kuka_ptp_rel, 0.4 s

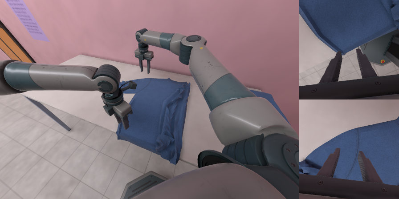R joints 98 25 -102 49 -85 85 -107, 821 -305 915, 9 -7 -99, -75 -66 -2, 50. L joints 99 13 -93 123 97 -84 44, 417 -20 907, -1 1 -100, -90 -43 0, 40. Torso joints 617. Base. Head -24 46. Camera 130 -34 1343, 63 -28 -72, -41 -91 0

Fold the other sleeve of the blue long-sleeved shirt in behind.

R: PTP_REL {A1 -3.54, A2 -5.06, A3 -0.33, A4 -9.66, A5 -0.95, A6 -1.99, A7 -5.87}
L: PTP_REL {A1 -2.35, A2 3.75, A3 -2.83, A4 -1.37, A5 -3.57, A6 1.30, A7 8.09}
